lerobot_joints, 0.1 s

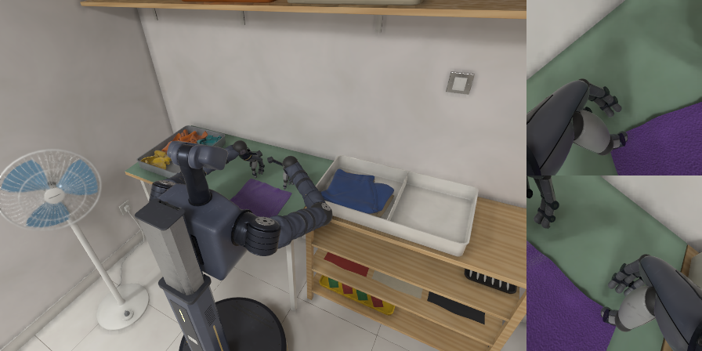R joints 65 15 -65 77 48 -70 48, 633 18 802, -14 18 -97, 97 21 -10, 31, tips 15 24 124, 21 70 126, 4 70 126, -12 71 122, -28 73 109. L joints 56 33 -48 84 45 -79 37, 645 202 801, -13 -9 -99, -99 -1 14, 31, tips 15 -24 125, 24 -70 125, 6 -70 125, -10 -40 66, -21 -39 59. Torso joints 581. Base. Camera -513 -684 1880, 64 47 -60, 53 -84 -9
{"right_j1.pos": 64.9, "right_j2.pos": 14.9, "right_j3.pos": -65.0, "right_j4.pos": 77.0, "right_j5.pos": 48.1, "right_j6.pos": -70.4, "right_j7.pos": 47.8, "right_grip.pos": 32, "right_thumb_x.pos": 14.9, "right_thumb_y.pos": 23.8, "right_thumb_z.pos": 124.2, "right_index_x.pos": 20.9, "right_index_y.pos": 69.5, "right_index_z.pos": 125.6, "right_middle_x.pos": 4.0, "right_middle_y.pos": 70.1, "right_middle_z.pos": 125.5, "right_ring_x.pos": -12.4, "right_ring_y.pos": 70.9, "right_ring_z.pos": 121.6, "right_little_x.pos": -27.6, "right_little_y.pos": 72.5, "right_little_z.pos": 109.2, "left_j1.pos": 55.6, "left_j2.pos": 33.3, "left_j3.pos": -47.7, "left_j4.pos": 84.0, "left_j5.pos": 44.9, "left_j6.pos": -79.5, "left_j7.pos": 37.5, "left_grip.pos": 33, "left_thumb_x.pos": 14.9, "left_thumb_y.pos": -23.9, "left_thumb_z.pos": 124.6, "left_index_x.pos": 23.9, "left_index_y.pos": -70.2, "left_index_z.pos": 125.2, "left_middle_x.pos": 6.3, "left_middle_y.pos": -70.1, "left_middle_z.pos": 125.4, "left_ring_x.pos": -9.8, "left_ring_y.pos": -40.0, "left_ring_z.pos": 66.1, "left_little_x.pos": -21.2, "left_little_y.pos": -39.2, "left_little_z.pos": 59.5, "t1.pos": 581.1, "forward.pos": 0.0, "left.pos": 0.0, "turn_left.pos": 0.0}

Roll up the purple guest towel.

{"right_j1.pos": 63.7, "right_j2.pos": 16.9, "right_j3.pos": -65.6, "right_j4.pos": 83.1, "right_j5.pos": 47.2, "right_j6.pos": -72.3, "right_j7.pos": 51.3, "right_grip.pos": 32, "right_thumb_x.pos": 14.7, "right_thumb_y.pos": 23.5, "right_thumb_z.pos": 124.7, "right_index_x.pos": 20.9, "right_index_y.pos": 69.7, "right_index_z.pos": 125.7, "right_middle_x.pos": 4.5, "right_middle_y.pos": 69.7, "right_middle_z.pos": 125.1, "right_ring_x.pos": -12.4, "right_ring_y.pos": 71.3, "right_ring_z.pos": 121.8, "right_little_x.pos": -27.6, "right_little_y.pos": 73.2, "right_little_z.pos": 109.3, "left_j1.pos": 53.1, "left_j2.pos": 35.8, "left_j3.pos": -47.1, "left_j4.pos": 90.2, "left_j5.pos": 45.0, "left_j6.pos": -81.2, "left_j7.pos": 40.2, "left_grip.pos": 33, "left_thumb_x.pos": 14.5, "left_thumb_y.pos": -24.1, "left_thumb_z.pos": 124.0, "left_index_x.pos": 24.0, "left_index_y.pos": -70.4, "left_index_z.pos": 125.2, "left_middle_x.pos": 6.4, "left_middle_y.pos": -70.0, "left_middle_z.pos": 125.4, "left_ring_x.pos": -9.8, "left_ring_y.pos": -40.0, "left_ring_z.pos": 66.2, "left_little_x.pos": -21.0, "left_little_y.pos": -39.2, "left_little_z.pos": 59.5, "t1.pos": 580.6, "forward.pos": 0.1, "left.pos": 0.0, "turn_left.pos": 0.0}
